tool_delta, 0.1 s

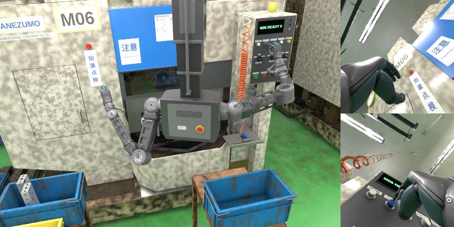R 696 440 1879, -28 -33 90, 8 -94 -32, 0, tips 21 44 80, 17 48 125, 6 44 75, -10 41 67. L -507 668 1690, -48 0 87, 1 100 1, 41, tips 15 -19 124, 24 -74 125, 6 -74 126, -10 -40 66. Base. Camera 2039, -2 46 89, 100 5 0

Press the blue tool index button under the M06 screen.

R500499502t500501500i500500500m500500499r500500501 L500500500500500500501t500500500i500500500m500500500r500500500 B500500500
